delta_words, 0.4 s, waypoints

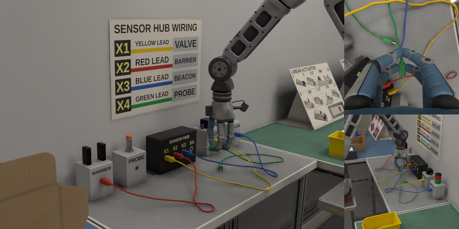R 161 414 1241, 1 100 0, 31 0 -95, 0, tips 19 -5 147, 18 5 148, -18 13 146, -18 -12 146. Camera 513, 0 24 97, 100 -1 0

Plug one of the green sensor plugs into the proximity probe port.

R left 104 up 2 near 72 cw 31 tipright 4t500525484i500462473m500467481r500533480
